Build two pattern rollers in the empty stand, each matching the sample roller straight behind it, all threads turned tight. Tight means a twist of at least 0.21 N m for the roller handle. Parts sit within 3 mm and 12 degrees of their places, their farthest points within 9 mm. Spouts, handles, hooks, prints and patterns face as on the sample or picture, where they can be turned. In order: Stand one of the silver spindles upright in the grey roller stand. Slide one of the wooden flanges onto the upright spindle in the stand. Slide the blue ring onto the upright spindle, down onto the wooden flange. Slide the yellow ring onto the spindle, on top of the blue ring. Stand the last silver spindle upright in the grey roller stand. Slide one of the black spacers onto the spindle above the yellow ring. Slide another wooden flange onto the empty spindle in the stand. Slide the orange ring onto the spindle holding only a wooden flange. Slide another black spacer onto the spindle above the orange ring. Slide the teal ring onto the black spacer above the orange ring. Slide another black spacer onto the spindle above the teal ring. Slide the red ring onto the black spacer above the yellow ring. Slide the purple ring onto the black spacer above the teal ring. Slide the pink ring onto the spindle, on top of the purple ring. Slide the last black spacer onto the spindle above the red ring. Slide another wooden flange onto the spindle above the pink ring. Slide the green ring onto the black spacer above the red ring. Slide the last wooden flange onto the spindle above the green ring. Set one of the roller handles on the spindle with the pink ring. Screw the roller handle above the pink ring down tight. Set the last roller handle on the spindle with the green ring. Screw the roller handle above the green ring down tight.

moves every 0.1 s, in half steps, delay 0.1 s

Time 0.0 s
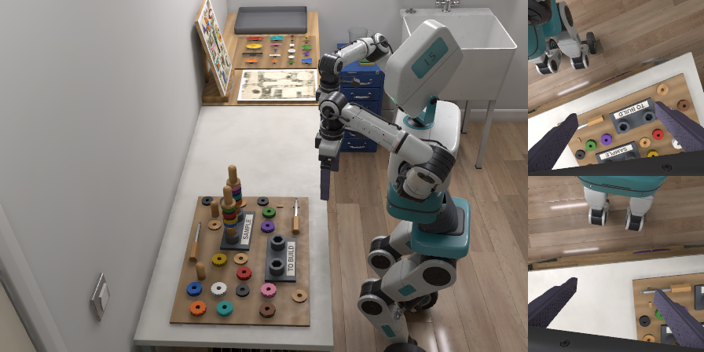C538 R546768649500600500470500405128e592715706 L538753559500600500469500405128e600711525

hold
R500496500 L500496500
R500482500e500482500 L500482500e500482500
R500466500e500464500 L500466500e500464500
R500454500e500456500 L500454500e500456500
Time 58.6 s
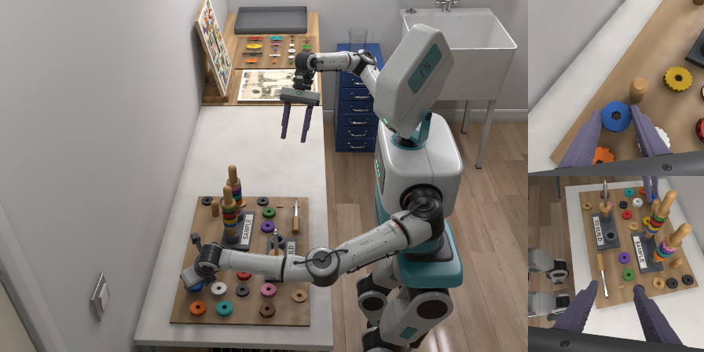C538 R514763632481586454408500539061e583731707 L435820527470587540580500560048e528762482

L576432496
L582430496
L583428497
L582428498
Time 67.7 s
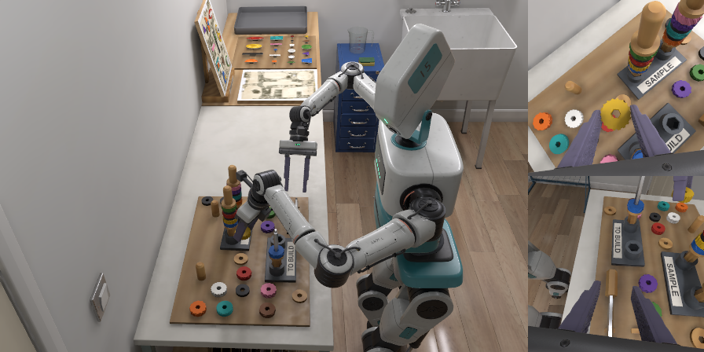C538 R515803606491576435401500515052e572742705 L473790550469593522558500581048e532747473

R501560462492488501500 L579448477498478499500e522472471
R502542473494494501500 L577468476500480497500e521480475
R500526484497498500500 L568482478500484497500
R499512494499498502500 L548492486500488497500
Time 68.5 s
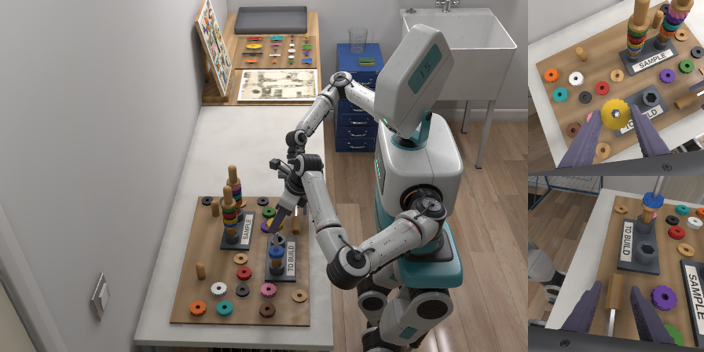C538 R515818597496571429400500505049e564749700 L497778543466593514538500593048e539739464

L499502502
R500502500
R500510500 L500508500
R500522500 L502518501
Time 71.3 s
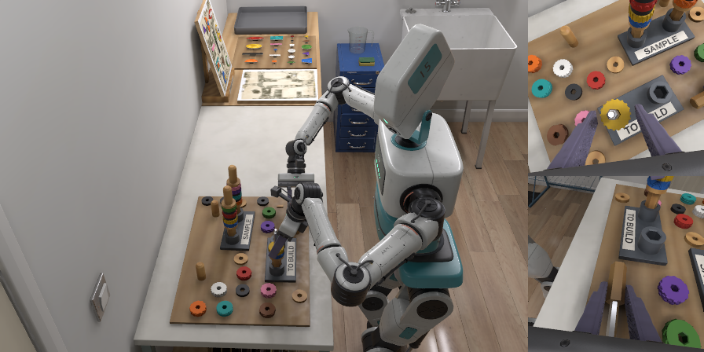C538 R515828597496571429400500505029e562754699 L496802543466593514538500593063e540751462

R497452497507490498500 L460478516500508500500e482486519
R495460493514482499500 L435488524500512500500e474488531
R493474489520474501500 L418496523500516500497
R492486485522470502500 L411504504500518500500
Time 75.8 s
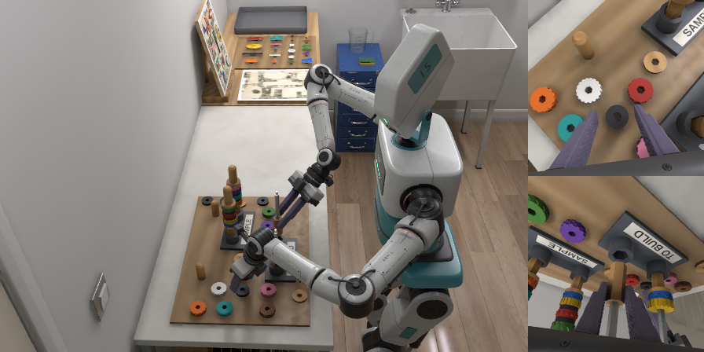C538 R498802570437571469544500410029e537719658 L468821525473593525568500574060e544759459

R500518500
R499524502
R500526500
R500522500e494512495
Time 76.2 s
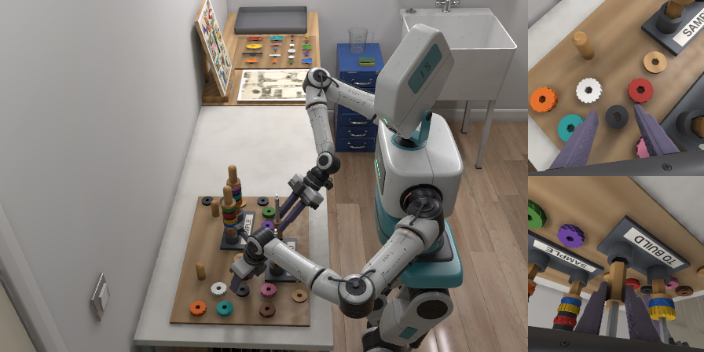C538 R498806570437571469544500410029e536722657 L468821525473593525568500574060e544759459

R500518500e495508493
R500516500
R502516504
R502508504
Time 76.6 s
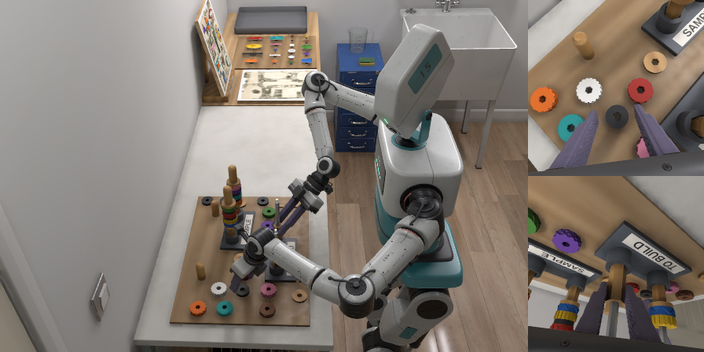C538 R497810570436570468545500411029e534725656 L468821525473593525568500574060e544759459

hold
hold
R500510503
R500518503
R502520501
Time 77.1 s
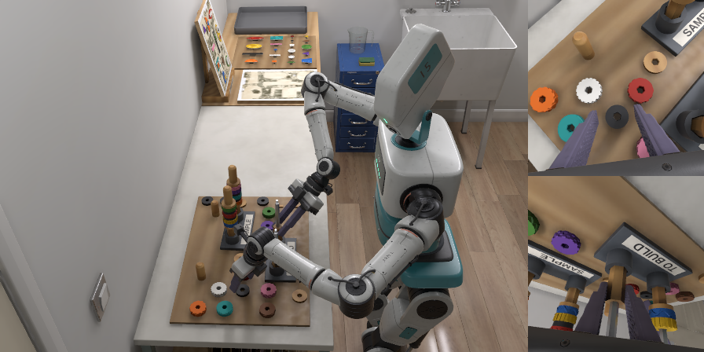C538 R497811570436570468545500410029e534726656 L468821525473593525568500574060e544759459

R502520501
R502520501
R500514503
hold
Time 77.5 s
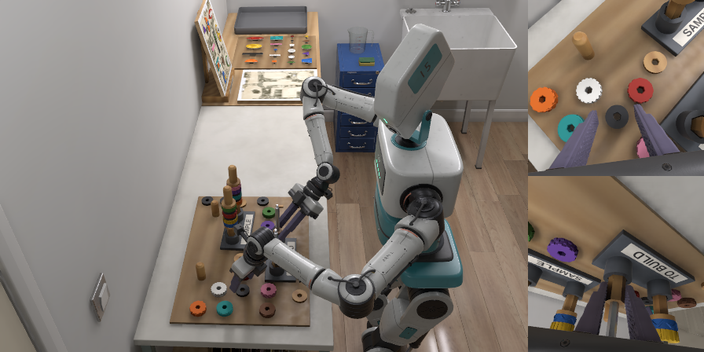C538 R497816570436570468544500410029e532729655 L468821525473593525568500574060e544759459

R500506503
hold
hold
R500506503501500498515
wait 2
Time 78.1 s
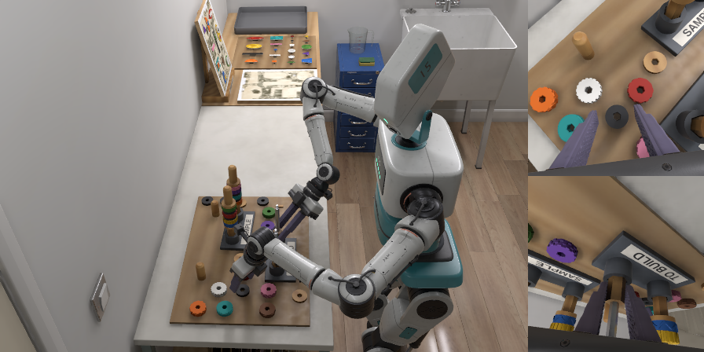C538 R498816570437571469544500410041e532730655 L468821525473593525568500574060e544759459

R498502499
R506496499 L500504500
R515492504 L500510500
R523484514500502500500 L500520500
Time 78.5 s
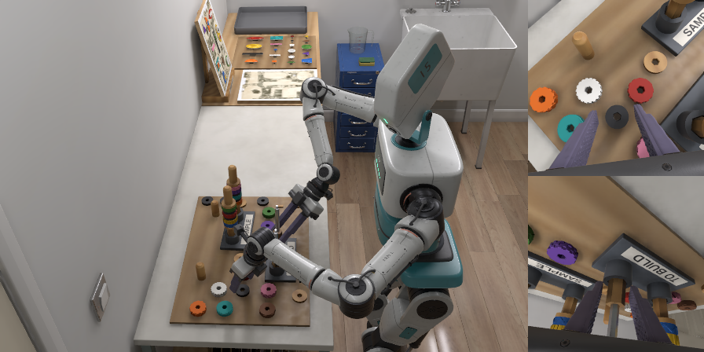C538 R498816570437571469544500410044e532730655 L468822525473593525568500574060e544759459

R533476523501506498500 L500530500
R534478528502514494500 L500532500
R521488531503524490500 L500524500
R507496532505530488500 L498514499500500500460
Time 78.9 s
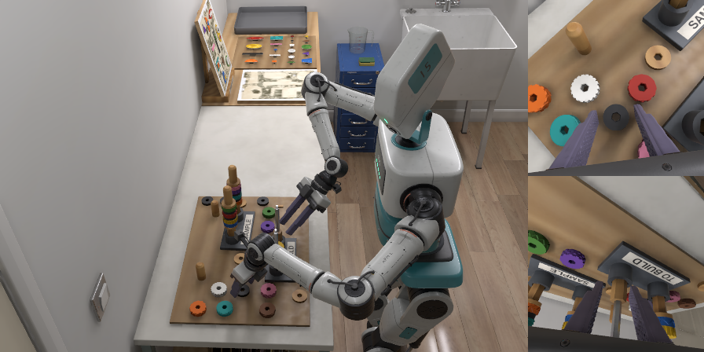C538 R505812576437574476535500406044e534725656 L468828525473593525568500573060e544762460

R501500533503532487500 L498508499500500500460
R500500531503534487503 L500504500500500500460
R500500531503534484500e500488484
R498500530502534486500 L500500500500500500460
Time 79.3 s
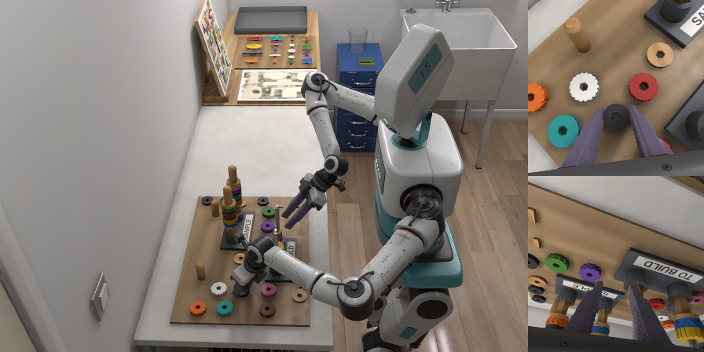C538 R505812583441581494510500401044e534723654 L468829525473593525568500573043e544762460

R498500530500534487500 L500500500500500500490
R498502530499534486504 L500500500500500500490
R498500530499534486500 L500500500500500500490
R496500530499534486500
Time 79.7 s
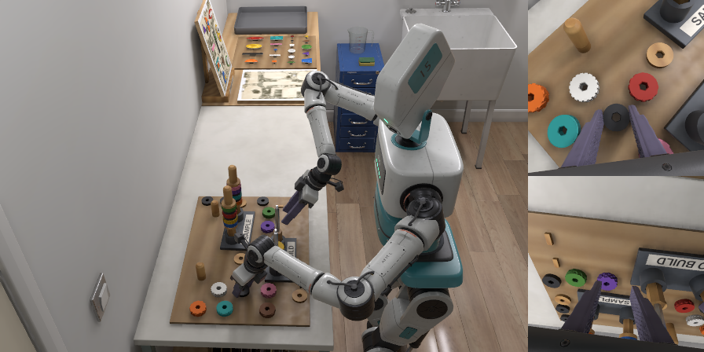C538 R505812590450586508484500401048e534723653 L468829525473593525568500573043e544762460

R495500527496534486500
R494500529496534486500
R494500529496534486500
R494502529495532488503
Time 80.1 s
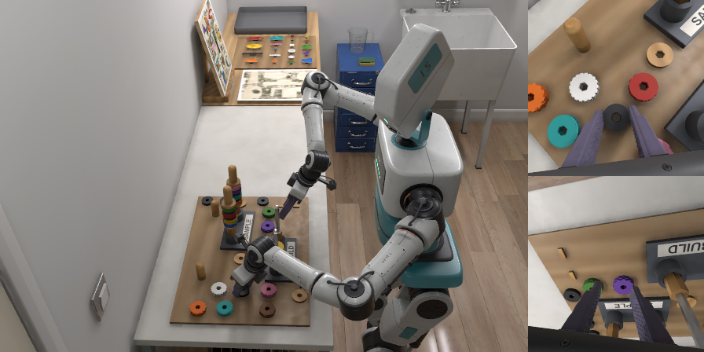C538 R503812596463591517459500409048e534724655 L468829525473593525568500573043e544762460

R493502528493532489500
R490500528492534488500
R488500527492534488500
R489500525491534489500
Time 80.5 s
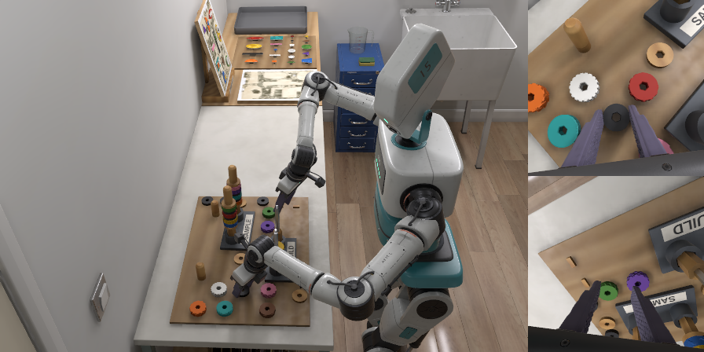C538 R502812602475595519440500420051e535726659 L468829525473593525568500573043e544762460

R488500524491534489500
R487500525489534491500
R485500527491534492500
R484500526490532494503
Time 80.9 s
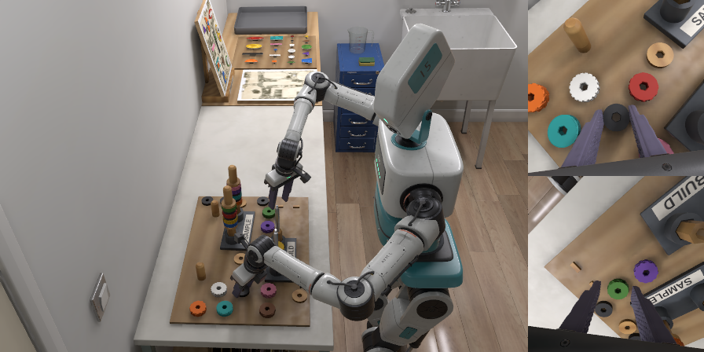C538 R498812608488598516419500441051e536729664 L468829525473593525568500573043e544762460

R484500523488532493500e507506519
R481500523487534494500e509506521
R481500523487534494500e507508519
R482502521487534494500
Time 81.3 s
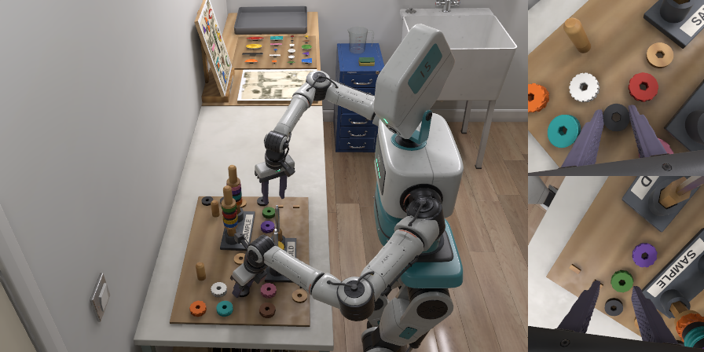C538 R494812613497600508407500464054e537731669 L468829525473593525568500573043e544762460

R480502520487534497500
R479504519486532498500
R479504519486532498500
R479504516487534500503
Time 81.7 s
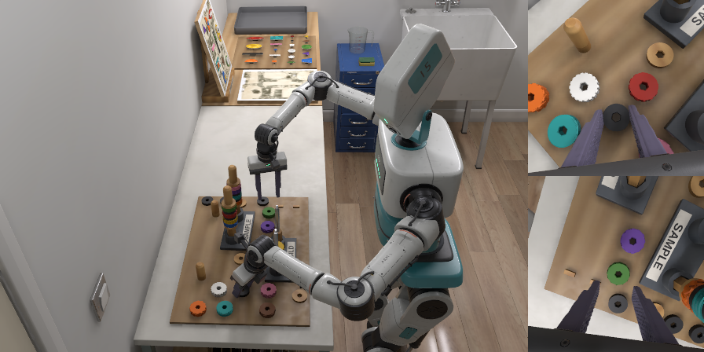C538 R491813617500600499401500485054e539733673 L468829525473593525568500573043e544762460

R477504515487534500500
R476504516486534501500
R476506516486534501500
R477506515486534501500
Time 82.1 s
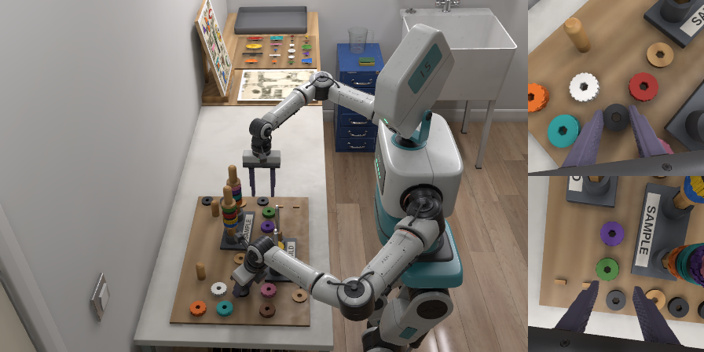C538 R485814621498599488401500515057e542737678 L468829525473593525568500573043e544762460

R477506512486532504500
R475508511488532505500
R475508511488534505500
R473508511486534507503
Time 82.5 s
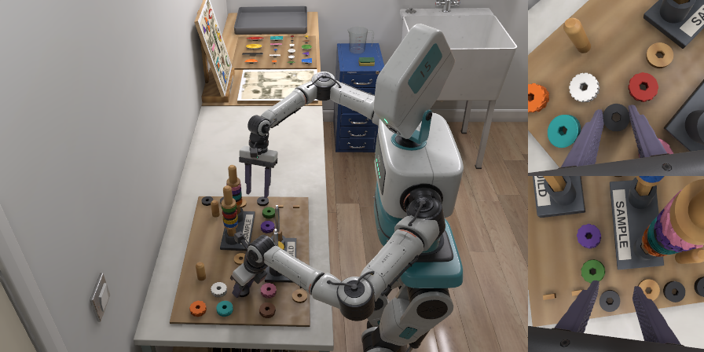C538 R480815623492598480407500536057e544739682 L468829525473593525568500573043e544762460

R474508509486534507500
R474510509488534508500
R472510508489532509500
R472510508489532509500e511500512
